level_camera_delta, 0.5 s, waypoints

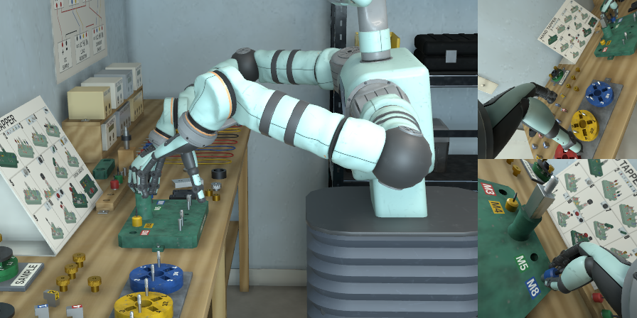R -228 563 1828, 8 100 5, -96 9 -28, 15, tips 12 24 105, 20 51 106, 5 52 105. L -113 393 1262, 0 100 0, 91 0 -41, 81, tips 13 10 103, 18 -89 104, 3 -90 105. Base. Camera 617, 0 26 97, 100 1 0

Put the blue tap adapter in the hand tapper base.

R504502502496500511485t502510497i499494499m500497499 L500500500t500500500 B500500500
